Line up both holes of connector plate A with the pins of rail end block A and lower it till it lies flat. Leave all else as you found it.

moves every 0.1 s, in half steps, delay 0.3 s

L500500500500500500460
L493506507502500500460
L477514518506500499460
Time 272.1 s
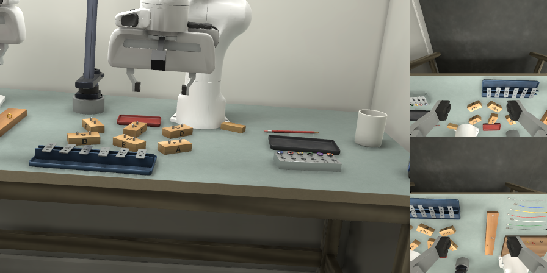C517 R384549511500600500400500499080e335446606 L482553489500600500400500500080e499450595

L457526532512502499460
L438536546516504501470
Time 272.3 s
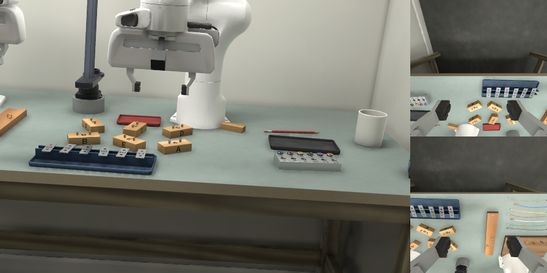C517 R384549511500600500400500499080e335446606 L482553489500600500400500500078e499450595

L423544557518504500500
L421546559520504498500
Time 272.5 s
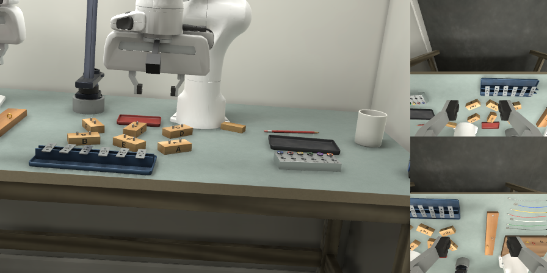C517 R384549511500600500400500499080e335446606 L478555492500600503400500500049e499450595

L421548559520504498500
L421546559520504500500
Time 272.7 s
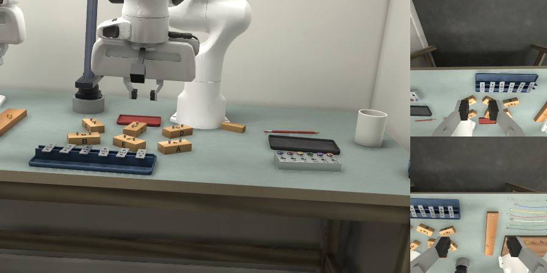C517 R384549511500600500400500499080e335446606 L473558496500600508400500501027e497451594

L421546559520504500500
L421546557520504500500
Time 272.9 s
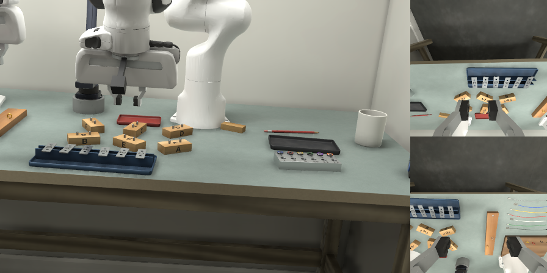C517 R384549511500600500400500499080e335446606 L462565504502598517400501503026e495451593

L421548559522504500500
L421546559520504500500
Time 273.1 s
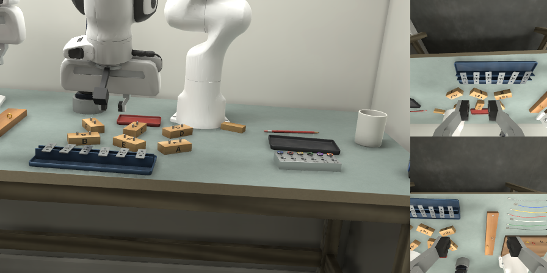C517 R384549511500600500400500499080e335446606 L453570511502597525400501504026e493453591

L425550557520504500500
L428554552520504500500
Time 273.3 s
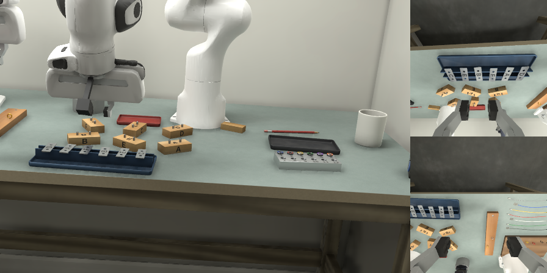C517 R384549511500600500400500499080e335446606 L445575517503595532400501506026e490455588

L449554539516502501500
L472542519510502501500
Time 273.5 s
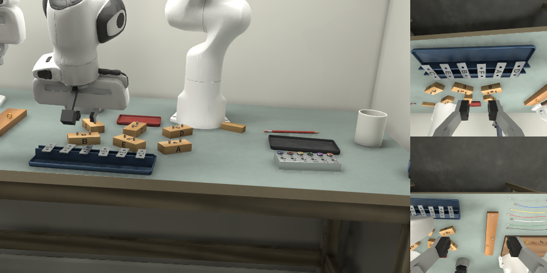C517 R384549511500600500400500499080e335446606 L436580524504592539400501507026e486458584

L492528505506500501500
L496516502
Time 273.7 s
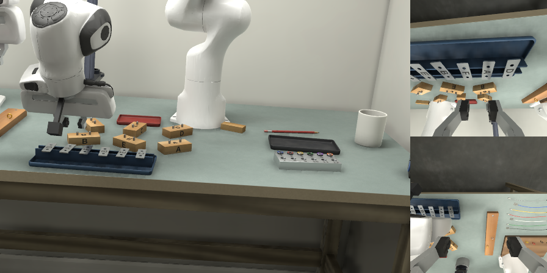C517 R384549511500600500400500499080e335446606 L429587530505589546400501509026e483462580

L500506500500500500500
hold
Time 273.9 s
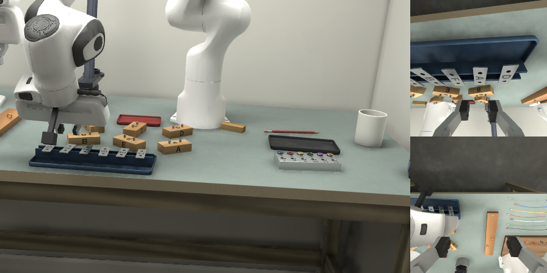C517 R384549511500600500400500499080e335446606 L427591531505587549400500509026e481466577

hold
L500500500
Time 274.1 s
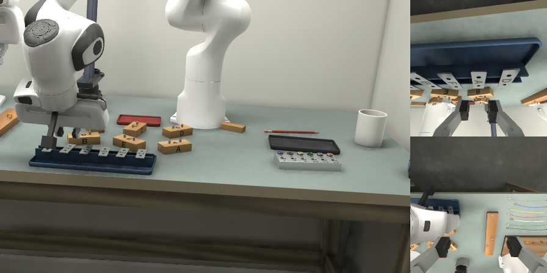C517 R384549511500600500400500499080e335446606 L426592531504587550400500509026e480467576

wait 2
L500506500
L500512500
L500522500
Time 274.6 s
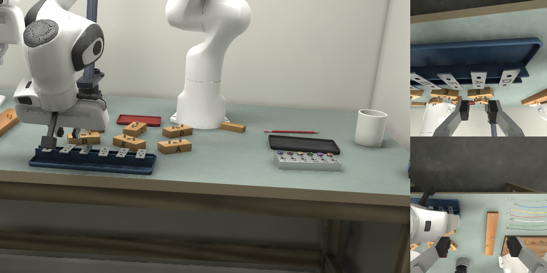C517 R384549511500600500400500499080e335446606 L426592531505587549400500509026e480467576

L500526498
L500524500
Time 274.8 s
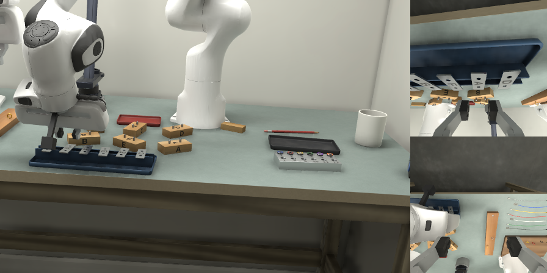C517 R384549511500600500400500499080e335446606 L426593531505587550400500509026e480467576

L500516500
L500510500
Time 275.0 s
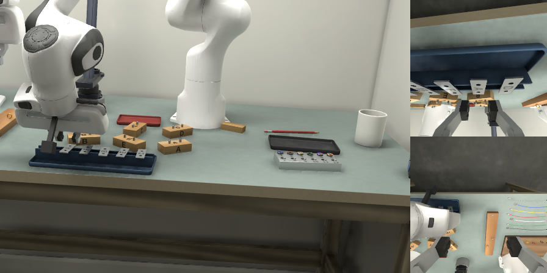C517 R384549511500600500400500499080e335446606 L426595531505587549400500509026e480469575

L500506500
hold
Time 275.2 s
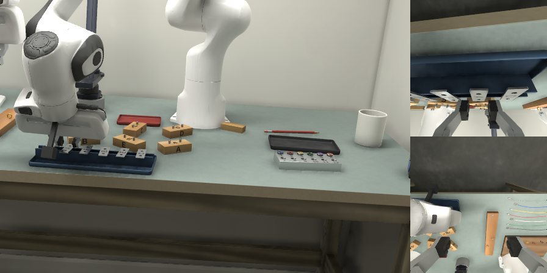C517 R384549511500600500400500499080e335446606 L426598531505587550400500509026e479470573

L500502500
L500502500500500500474
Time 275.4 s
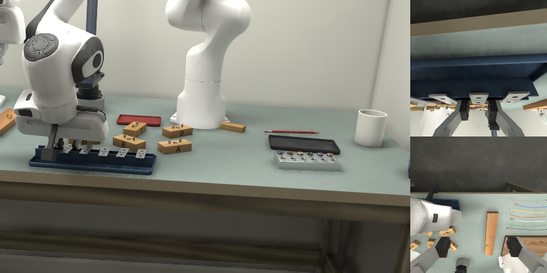C517 R384549511500600500400500499080e335446606 L426599531505587550400500509026e479471573

hold
hold
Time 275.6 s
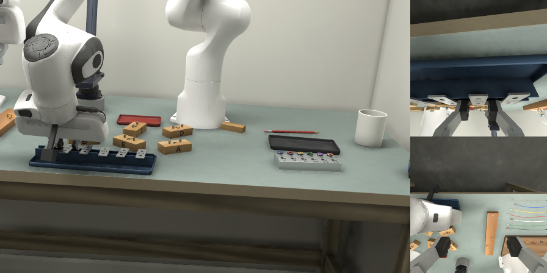C517 R384549511500600500400500499080e335446606 L426599531505587549400500509026e479471573

hold
L500492500
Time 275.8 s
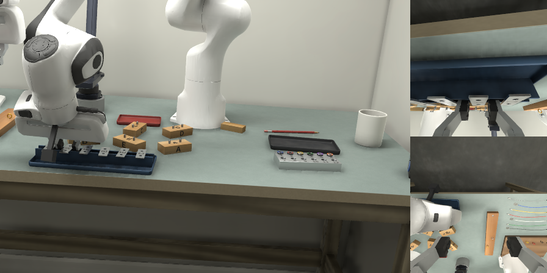C517 R384549511500600500400500499080e335446606 L426599531505587549400500509021e479471573

L500478500
L500466498
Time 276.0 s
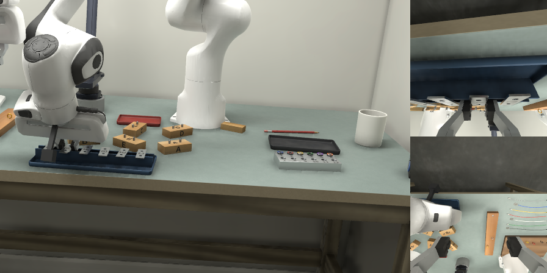C517 R384549511500600500400500499080e335446606 L426599531505587549400500509019e479471572

L500464500
L500474500
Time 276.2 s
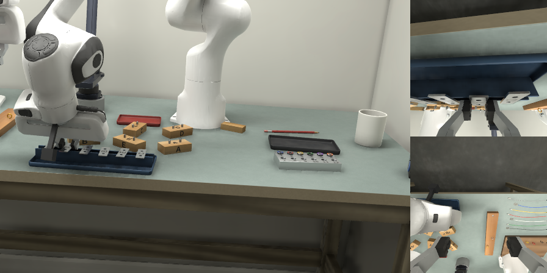C517 R384549511500600500400500499080e335446606 L426598531505587550400500509019e479471573

L500488500
hold
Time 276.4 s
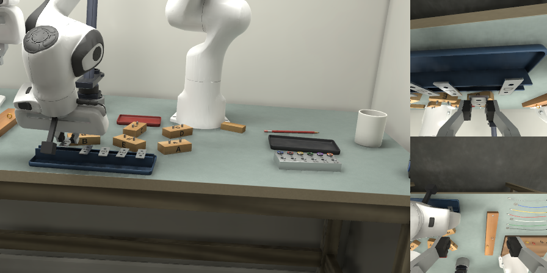C517 R384549511500600500400500499080e335446606 L426594531505587549400500509019e479469574

hold
L515498507500506500500
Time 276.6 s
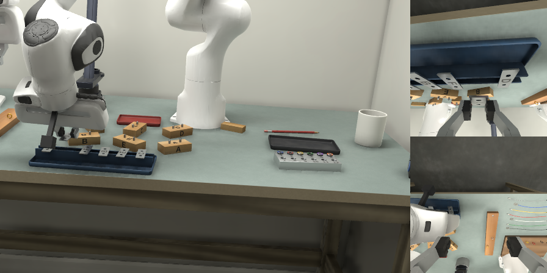C517 R384549511500600500400500499080e335446606 L426592531505587549400500509019e480467576

L531496515500514500500
L552494526500522500500
L569494534500530500500
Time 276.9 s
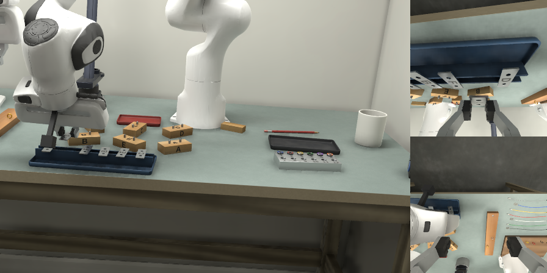C517 R384549511500600500400500499080e335446606 L426592531505587549400500509019e480467576

L578494539500534500500
L582496539500536498500
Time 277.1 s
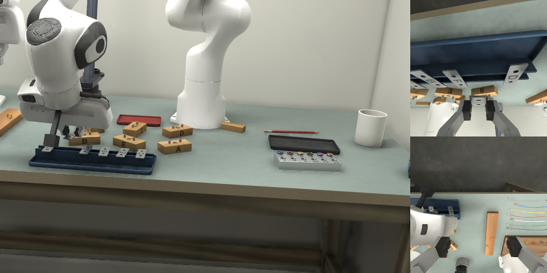C517 R384549511500600500400500499080e335446606 L429591532506587549401500513019e481465577

L582498541500536498500
L582502541500534498500
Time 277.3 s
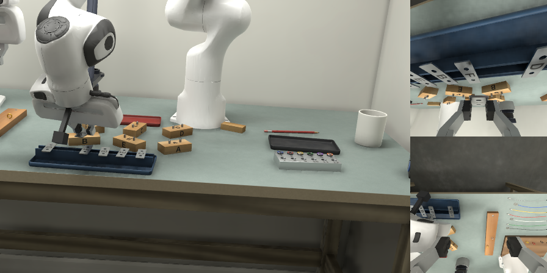C517 R384549511500600500400500499080e335446606 L437591537512587548403499526019e483462580

L582502539500534498500
L582502539500534500500
